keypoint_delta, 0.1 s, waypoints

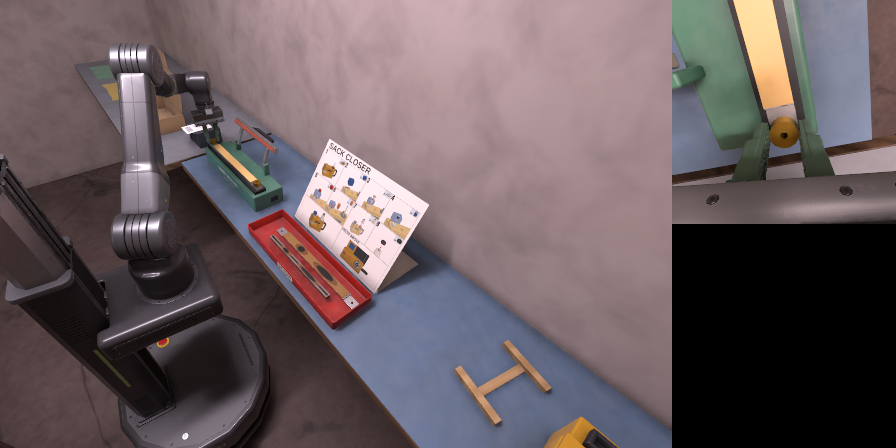R -475 669 1219, 0 100 0, -85 0 -53, 26. Base. Camera 787, 3 68 74, 100 -4 0

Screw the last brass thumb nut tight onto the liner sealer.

R500501500479499483519499517 B500500500
